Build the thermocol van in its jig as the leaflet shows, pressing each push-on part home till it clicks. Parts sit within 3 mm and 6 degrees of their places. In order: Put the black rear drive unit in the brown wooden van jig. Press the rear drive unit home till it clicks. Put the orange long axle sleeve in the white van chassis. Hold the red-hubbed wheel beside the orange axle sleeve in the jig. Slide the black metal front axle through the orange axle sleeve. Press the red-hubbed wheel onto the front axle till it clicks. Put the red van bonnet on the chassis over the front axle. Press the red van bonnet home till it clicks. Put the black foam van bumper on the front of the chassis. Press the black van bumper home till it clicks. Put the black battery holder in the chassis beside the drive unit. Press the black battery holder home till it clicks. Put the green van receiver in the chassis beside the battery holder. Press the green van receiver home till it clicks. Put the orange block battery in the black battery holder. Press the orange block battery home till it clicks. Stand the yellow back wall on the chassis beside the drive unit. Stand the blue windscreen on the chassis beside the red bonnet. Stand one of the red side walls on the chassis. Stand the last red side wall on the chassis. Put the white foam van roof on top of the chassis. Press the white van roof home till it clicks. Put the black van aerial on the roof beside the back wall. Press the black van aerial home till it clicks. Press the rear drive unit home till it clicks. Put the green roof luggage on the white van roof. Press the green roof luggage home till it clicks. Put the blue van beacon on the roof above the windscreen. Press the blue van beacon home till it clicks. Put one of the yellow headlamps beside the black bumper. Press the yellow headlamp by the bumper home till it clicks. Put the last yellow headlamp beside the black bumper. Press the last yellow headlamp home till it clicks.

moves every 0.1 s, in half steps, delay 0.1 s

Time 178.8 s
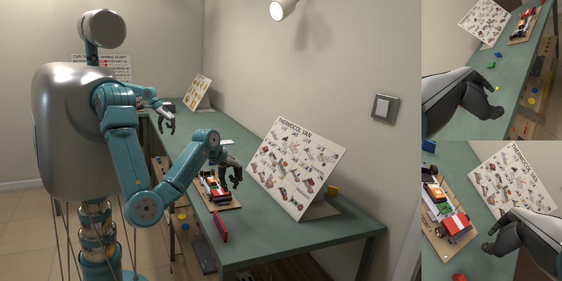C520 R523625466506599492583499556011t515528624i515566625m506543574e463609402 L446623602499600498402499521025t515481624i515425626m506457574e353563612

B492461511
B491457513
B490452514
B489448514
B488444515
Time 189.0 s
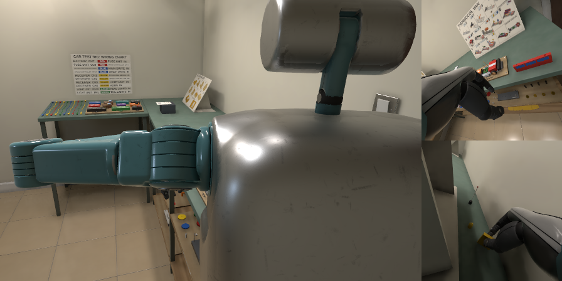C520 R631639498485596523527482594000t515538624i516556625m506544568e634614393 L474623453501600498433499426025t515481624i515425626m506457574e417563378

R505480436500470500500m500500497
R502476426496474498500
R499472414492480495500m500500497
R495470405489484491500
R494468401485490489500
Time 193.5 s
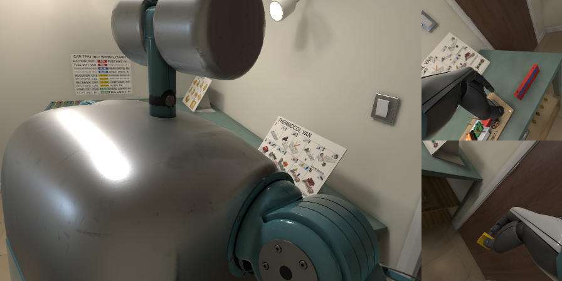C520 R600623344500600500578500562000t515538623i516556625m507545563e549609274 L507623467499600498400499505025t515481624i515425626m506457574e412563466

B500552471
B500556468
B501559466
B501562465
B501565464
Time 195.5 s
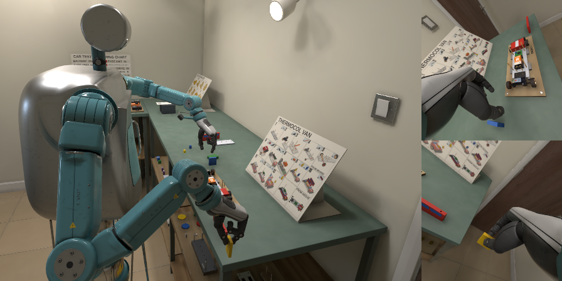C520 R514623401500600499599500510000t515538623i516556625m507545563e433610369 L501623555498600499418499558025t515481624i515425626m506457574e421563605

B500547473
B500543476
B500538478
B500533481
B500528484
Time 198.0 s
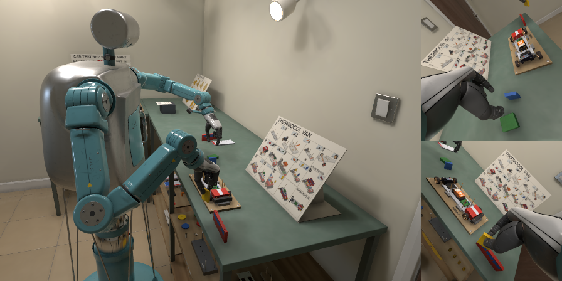C520 R501620458495600506577500564000t515538623i516556625m507545563e437609402 L507623575498600499427499568025t515481624i515425626m506457574e433563633

R502496564504466502500
R502498562504466502500
R502498564504464502500
R502498564502464502500
R502498564502464504500
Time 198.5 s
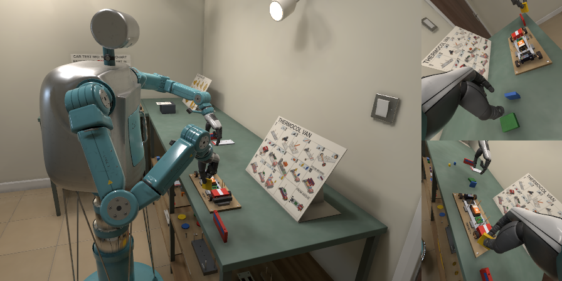C520 R501619474492599506555499584000t515538623i516556625m507545563e450609411 L507623575498600499427499568025t515481624i515425626m506457574e433563633

R502498564504464504500
R504498564504466504500
R504498564502466504500
R502500564502464504500
R502500564502464502500e536488560
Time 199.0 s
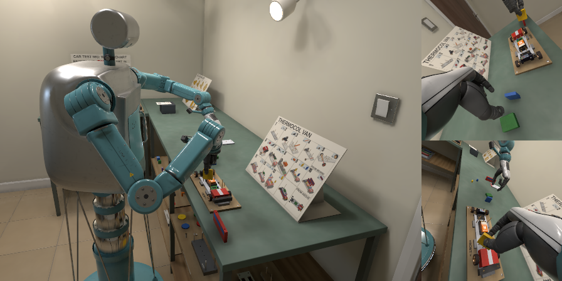C520 R502619491486599504524500597000t515538623i516556625m507545563e462606423 L507623575498600499427499568025t515481624i515425626m506457574e433563633

R502500564502466502500e536484560
R502502566502466504500e543470547
R502504564500464504500e550458537
R502504564500464504500e550452539
R502510562502466504500e543452543
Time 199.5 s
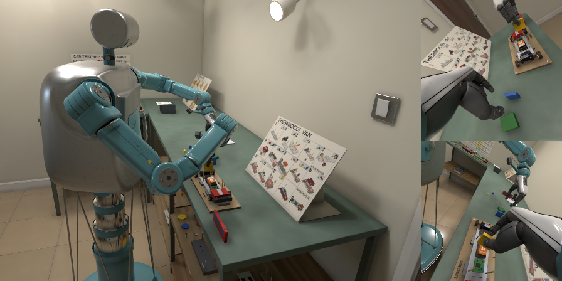C520 R502619508482598499490499600000t515538623i516556625m507545563e474597437 L507623575498600499427499568025t515481624i515425626m506457574e433563633

R503526550502472502500e527468544
R502542536500478502500
R501546520500488500500
R500540506
R500524500
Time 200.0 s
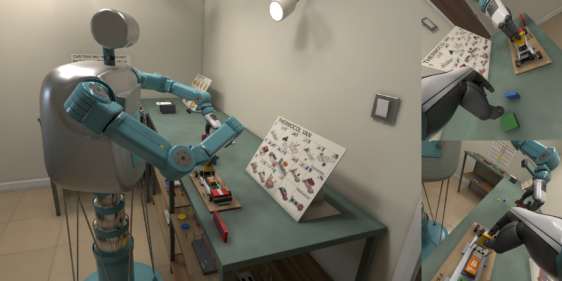C520 R502628518480598495471499596000t515538623i516556625m507545563e477594445 L507623575498600499427499568025t515481624i515425626m506457574e433563633

hold
R500500500
hold
hold
R500504500508492503500
R502508500512484505500
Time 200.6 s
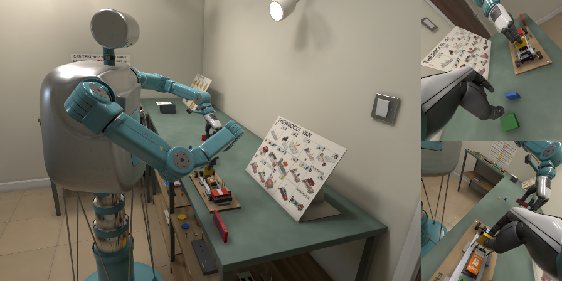C520 R502630518480598496470498595000t515538623i516556625m507545563e477594446 L507623575498600499427499568025t515481624i515425626m506457574e433563633

R502508500510488503500
hold
hold
hold
hold
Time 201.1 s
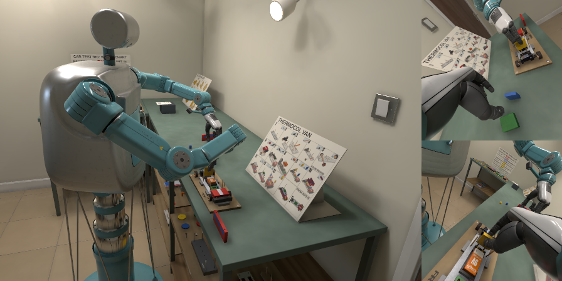C520 R503631519479598500464492593000t515538623i516556625m507545563e477594446 L507623575498600499427499568025t515481624i515425626m506457574e433563633

hold
R500498500502502500500
R498500500502504502500
R498504498
R500506498
R502506500
R500506500
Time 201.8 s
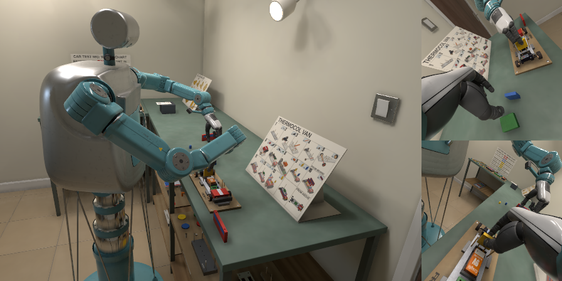C520 R502632518478598501466491593000t515538623i516556625m507545563e476595446 L507623575498600499427499568025t515481624i515425626m506457574e433563633

R500506500
R500508500
R500510500
R500510500
R500512500
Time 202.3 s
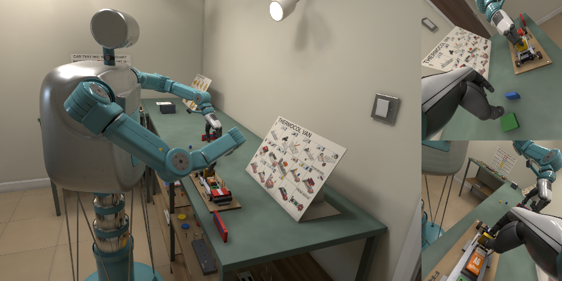C520 R502634519478598501466491593000t516538623i516556625m507545563e476595446 L507623575498600499427499568025t515481624i515425626m506457574e433563633

R500512500
R500512500
R500510500
hold
hold
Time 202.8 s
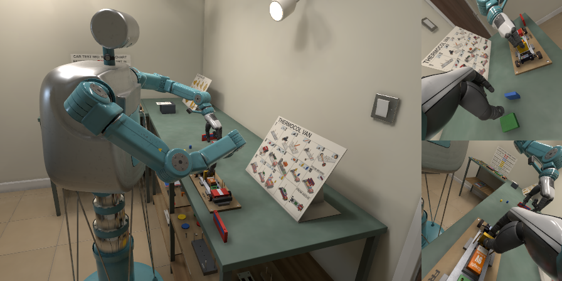C520 R502636519478598501466491593000t516538623i516556624m507545563e475596446 L507623575498600499427499568025t515481624i515425626m506457574e433563633

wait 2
Rt501504499i501496499
Rt500501500i500499500
Rt500499500i500501500
Rt500499500i500502500
Rt500498500i500502500
Rt500498500i499503500
Rt500497500
Rm500500501
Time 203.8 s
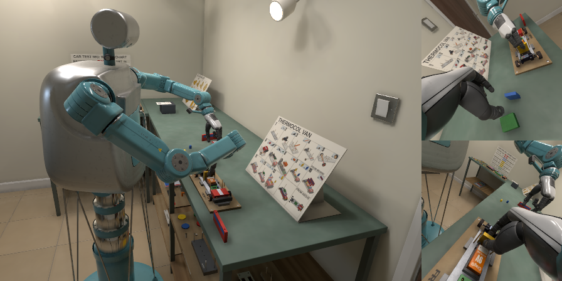C520 R502637519478598501466491593003t515534624i516561625m507545563e475596446 L507623575498600499427499568025t515481624i515425626m506457574e433563633

Rt500497500i500501500m500500502
Rt500497500i500502500m500499507
R500498500m500499505
R500494500
R500488500m500500502
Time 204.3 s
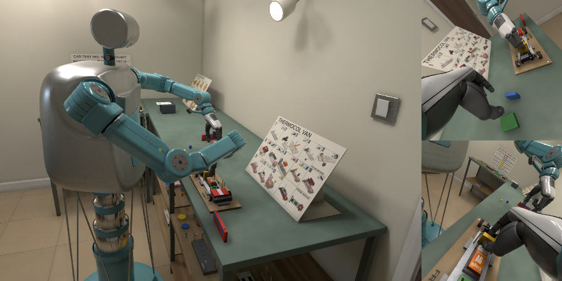C520 R502636519478598501466491593007t515531624i516563625m507544568e475596446 L507623575498600499427499568025t515481624i515425626m506457574e433563633

R500482500m500500502
R500484500
R500492500m500500502
Rm500500502
hold
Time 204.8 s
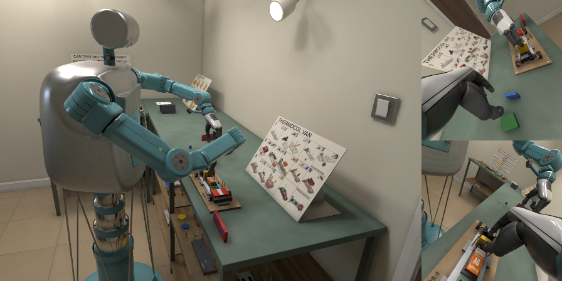C520 R502633519478598501466491593007t515531624i516563625m507543571e476595446 L507623575498600499427499568025t515481624i515425626m506457574e433563633

Rm500500502
R500490500m499500502 L500498496500504500500t500496500i500505500
R500474498500502498500m499500502 L501496488500512500500
R503462480500512496500 L501498480500520498500t500496500i500505500
R509458450500524496500m500500501 L502504474500526498500t500496500i500505500
R513464427498530494500 L500514474500530498500i500505500
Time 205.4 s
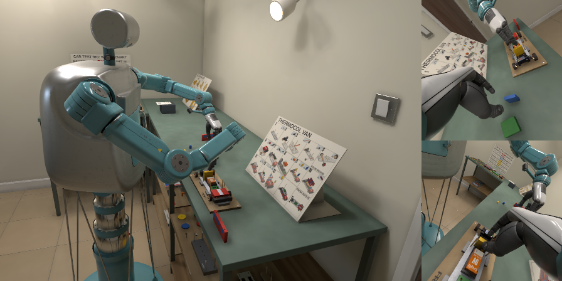C520 R503626514481598503474492596007t515531624i516563625m506543574e476596439 L507623572499600499437500577019t515477624i515431626m506457574e436564632

R513474417498532494500 L499522478500532500500t500497500
R514480415498534494500 L499528484500532500500t500496500
R514486413498534496500 L501530488500532498500t500498500i500503499
R514490413498532496500 L501526492500528498500t500495499i500507498m500500498
R516492413496532494500 L500520494500520500500t500501500i500501500m500499500
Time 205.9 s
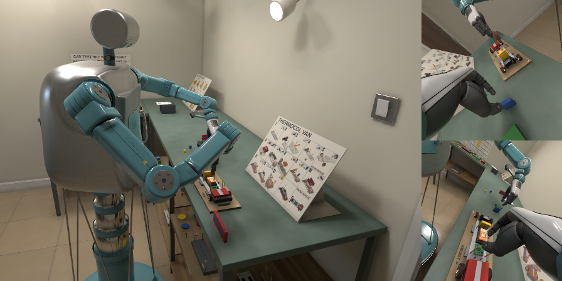C520 R507621491488599506504494600007t515531624i516563625m506543574e468598416 L507630567500600500461501592011t515473624i516436625m506457574e441569628

R516492413496532494500 L500512498500512500500t500497500i500502500
R514494413496532496500 L500506500t500500501i500496501
R514498413496534496500 Lm500500501
R516500413494534496500 Lt500501500
R516502413494532496500
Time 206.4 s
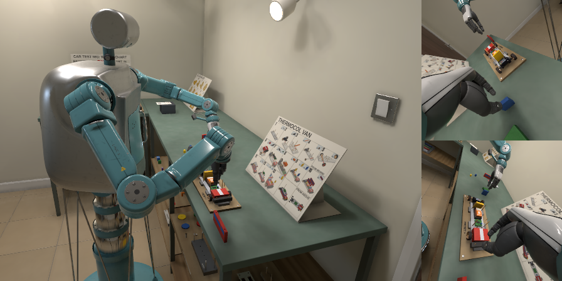C520 R511620467495600505535497594007t515531624i516563625m506543574e456595398 L507631567500600499466501594011t515472625i516435625m506456574e442570627

R516502415494532496500
R516506415494534496500
R514510415494534496500
R513514425494528498500
R510514445496520498500
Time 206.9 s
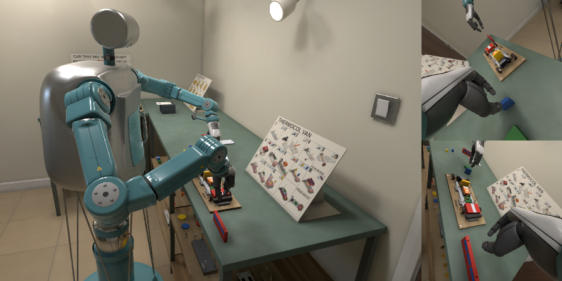C520 R515622444500600501561499580007t515531624i516563625m506543574e444591386 L507631567500600499466501594012t515472624i516435625m506456574e442570627

R506512468498512498500
R503506486498506500500
hold
hold
hold
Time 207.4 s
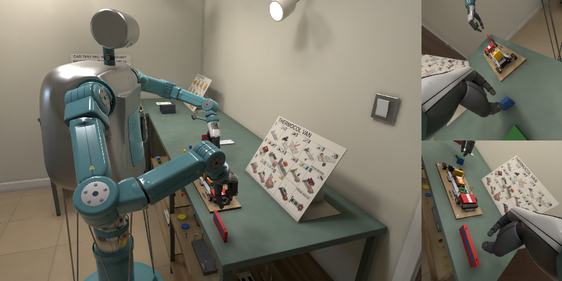C520 R516623440500600500565500576007t515531624i516563625m506543574e442590384 L507631567500600500466500594012t515472624i516435625m506456574e442570627

hold
L500516500
L502532500500502500500
L500538500
L500538502
L500530502
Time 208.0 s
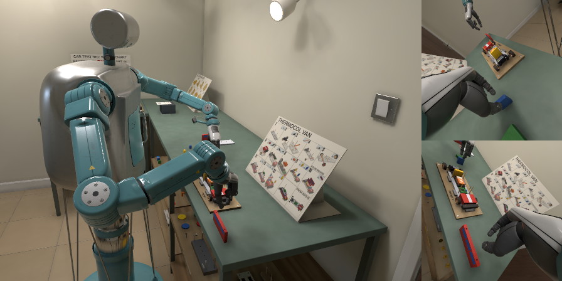C520 R516623440500600500565500576007t515531624i516563625m506543574e442590385 L508639567500600500467500594012t515472624i516435625m506456574e443573626

L500522500
L500512500
hold
hold
hold
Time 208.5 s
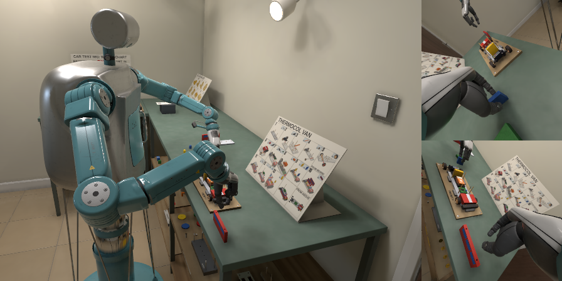C520 R516623440500600500565500576007t515531624i516563625m506543574e442590385 L508642567500600500467501594012t515472624i516435625m506456574e443575625

Lt500495500i500505500
hold
hold
Lt500496500i500505500
Lt500496500i500505500
Li501505500
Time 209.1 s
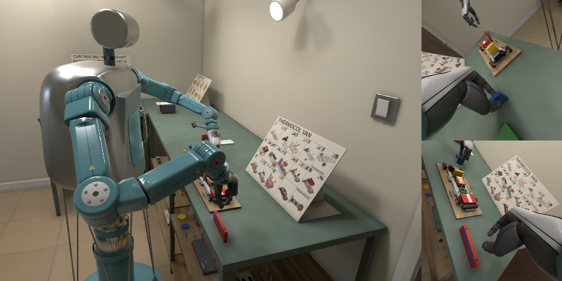C520 R516623440500600500565500576007t515531624i516563625m506543574e442590385 L508642567500600500467500594003t515467624i516441626m506456574e443575625

Lt500496500i501506500
Lt500499499i501503499
Lt500495498i501506497m500500498
L500500500t500491497i501509496m500500497
L500492500t501489497
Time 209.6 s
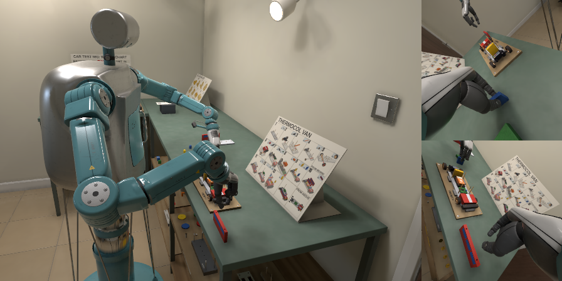C520 R516623440500600500565500576007t515531624i516563625m506543574e442590385 L508642567500600500467500594000t515465624i517445625m506456573e443575625

L500476500t501490497m500500497
L501456486i501509497m500500497
L502440462m500500497e516476501
L504438438m500500497
L505448420
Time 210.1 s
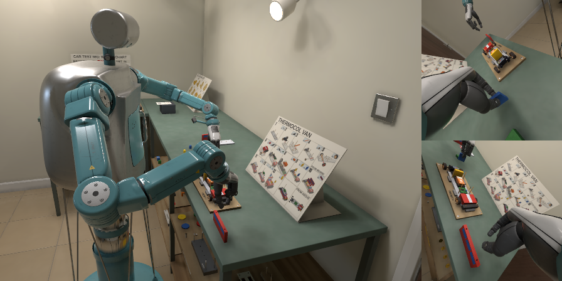C520 R516623440500600500565500576007t515531624i516563625m506543574e442590385 L508631562500600500467500594000t515463624i516445625m506456569e446571625

L506462410m500500497
L506470406
L506476404
L506480402m500500497
L507484400
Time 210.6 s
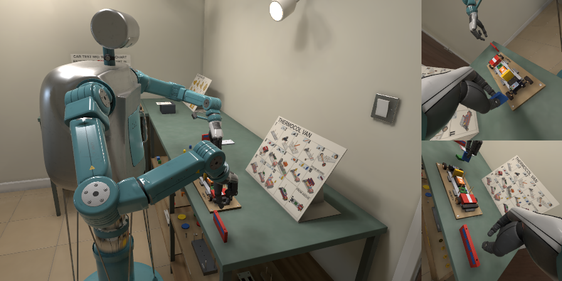C520 R516623440500600500565500576007t515531624i516563625m506543574e442590385 L509622537500600500467500594000t515463624i516445625m507456566e459573614

L509488400e554504437
L506492402e552502433
L506492402
L506496402
L506500402
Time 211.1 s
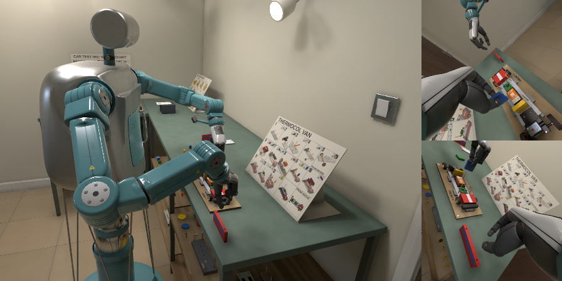C520 R516623440500600500565500576007t515531624i516563625m506543574e442590385 L511619511500600500467500594000t515463624i516445625m507456563e473574596

L506516412500502498500
L504538432
L503548458
L501544484
L500530498
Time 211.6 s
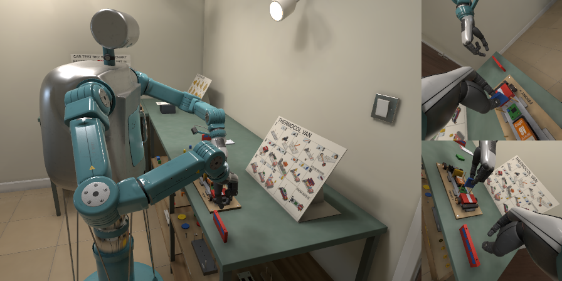C520 R516623440500600500565500576007t515531624i516563625m506543574e442590385 L512627493500600500468500595000t515463624i516445625m507456563e476579581

L500514500
L500504500
hold
hold
Lt502492498m500499499
hold
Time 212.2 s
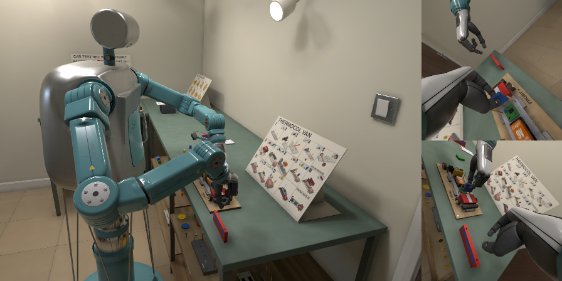C520 R516623440500600500565500576007t515531624i516563625m506543574e442590385 L512630493501600500468500595000t515463624i516445625m507456563e476580581

hold
L498502502490494497500
L498504504482490493500
L498504506480492493500
L500502504484494495500
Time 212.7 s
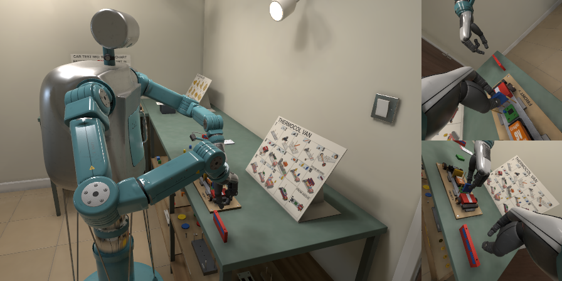C520 R516623440500600500565500576007t515531624i516563625m506543574e442590385 L512631493504600492464509593000t516463624i516445625m507455563e472584586

L500502500490496497500
hold
hold
hold
hold
L500500500500504500500
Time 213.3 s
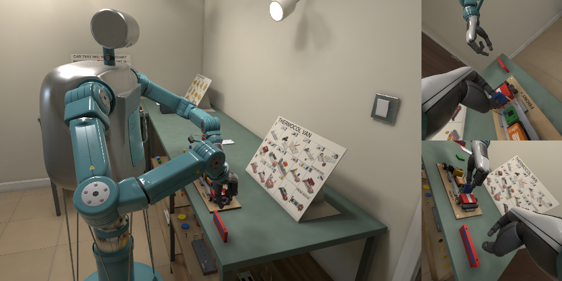C520 R516623440500600500565500576007t515531624i516563625m506543574e442590385 L512631493506599486462515591000t516463624i516445625m507455563e471585588

L500500500500512498500e506488502
L500502500498514498500
L502504500
L500506500500502500500
L500506500
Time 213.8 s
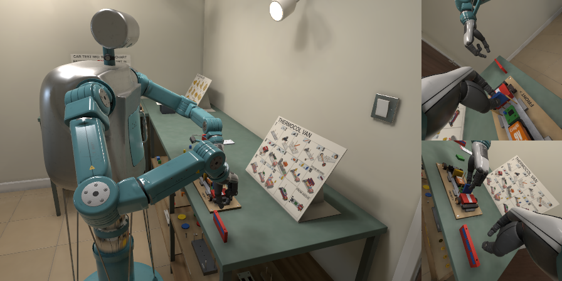C520 R516623440500600500565500576007t515531624i516563625m506543574e442590385 L512632493506599485469516594000t516463624i516445625m507455563e472584588

L500506500
L500506500
L500508500
L500512500
L500500500
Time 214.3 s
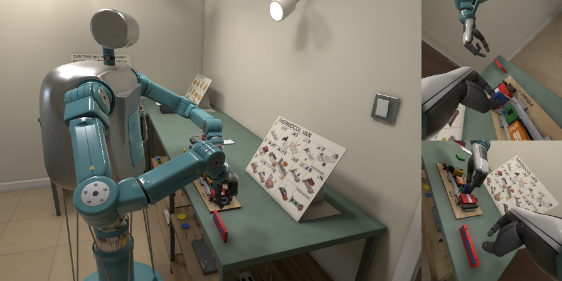C520 R516623440500600500565500576007t515531624i516563625m506543574e442590385 L512632493506599485469516594000t516463624i516445625m507455563e471584587

hold
hold
hold
hold
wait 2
L500496502
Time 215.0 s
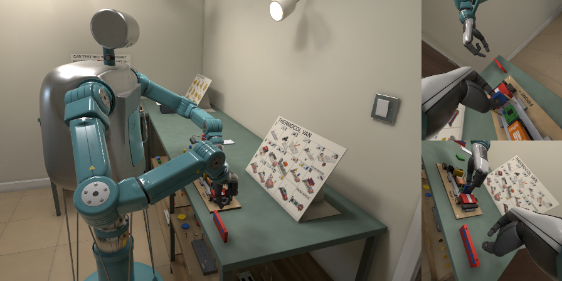C520 R516623440500600500565500576007t515531624i516563625m506543574e442590385 L512632493506599485469516594000t516463624i516445625m507455563e472584587

L498494500502500500500
L498492496514498501500
L500494494526494502500
L500496496520494499500
hold
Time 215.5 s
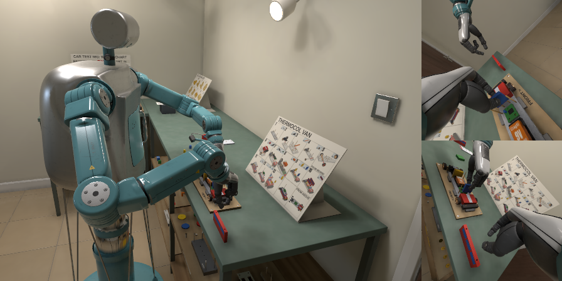C520 R516623440500600500565500576007t515531624i516563625m506543574e442590385 L512631493506600498466504594000t516463624i516445625m507455563e475581583

L500500502
hold
hold
hold
hold
hold
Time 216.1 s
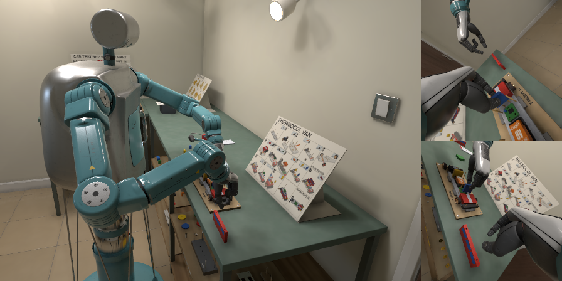C520 R516623440500600500565500576007t515531624i516563625m506543574e442590385 L512631493506600498466504594000t516463624i516445625m507455563e475581583

L502502498500502502500
L502504498500502504500
L500504498500502504500
L500506500
L500506500
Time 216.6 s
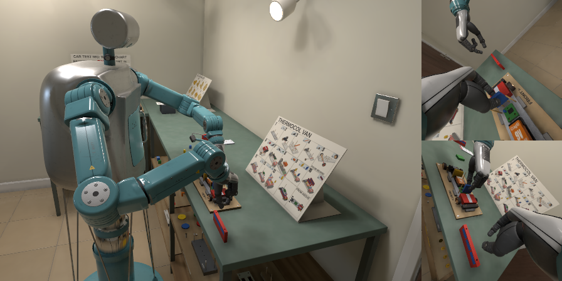C520 R516623440500600500565500576007t515531624i516563625m506543574e442590385 L512632493504600498467503594000t516463624i516445625m507455563e475581583

L500506500
L500506500
L500506500
L500508500
L500510500
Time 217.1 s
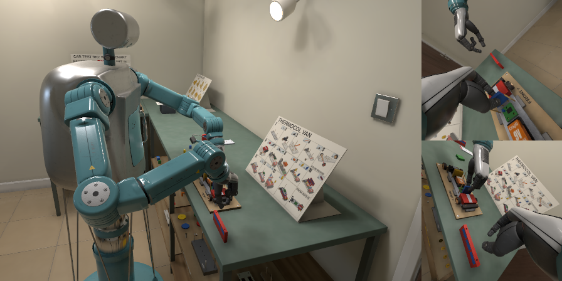C520 R516623440500600500565500576007t515531624i516563625m506543574e442590385 L512633493504600498467503594000t516463624i516445625m507455563e475582582

L500512500
L500514500
L500512500
L500510500
L500506500
